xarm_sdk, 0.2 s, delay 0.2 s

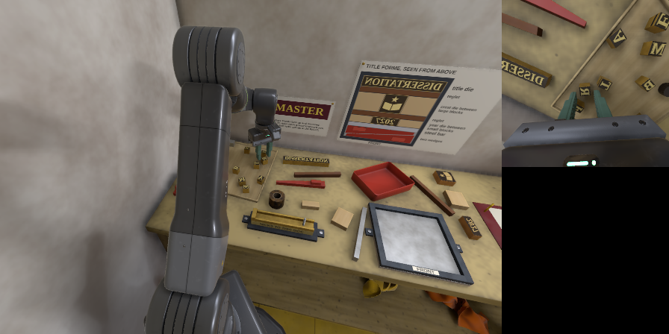R 475 -393 41, 0 0 -100, 4 100 0, 32. Camera -95 -40 605, 65 -34 -68, -46 -89 0
arm.set_servo_cartesian([474.8, -392.7, 41.0, -180.0, -0.2, 177.7])
arm.set_gripper_position(247)

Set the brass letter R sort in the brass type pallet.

arm.set_servo_cartesian([475.1, -392.5, 34.8, -179.9, -0.2, 177.7])
arm.set_gripper_position(0)
